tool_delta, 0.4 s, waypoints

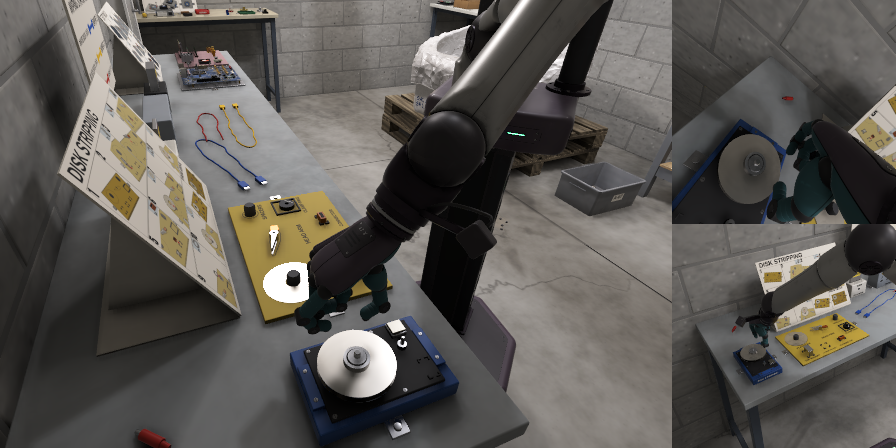R 16 375 331, 0 100 1, -93 0 -37, 24, tips 16 19 107, 17 72 107, 6 44 73, -10 40 65, -21 39 59. Base. Camera 451, 1 56 83, 100 -2 0

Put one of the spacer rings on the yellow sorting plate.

R530497510500500500502t501499499i500503501m500500500r500499501l500500501 B500500500
